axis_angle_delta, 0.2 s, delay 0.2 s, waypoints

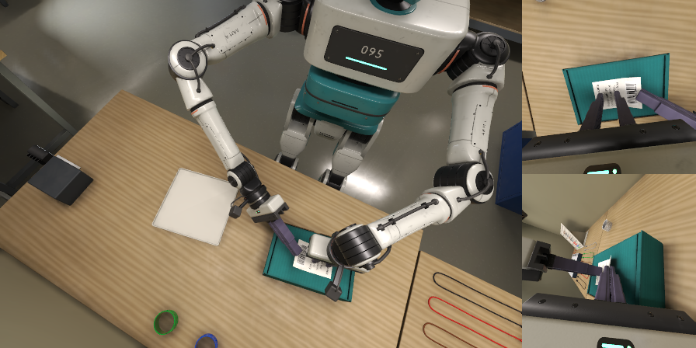R 573 8 101, 43 81 -41, 4 -47 -88, 0. L 573 85 103, 0 1 -100, 9 -100 -1, 27. Base. Camera 708 -65 809, -40 -13 -91, -37 93 3

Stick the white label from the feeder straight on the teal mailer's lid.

right position: 0.0 0.0 0.0; rotation: 0.38 0.76 -0.53 0.1; gripper: 1.3
left position: 0.1 -0.1 -2.5; rotation: -0.55 -0.83 -0.02 0.4
base: 0.0 0.0 0.0
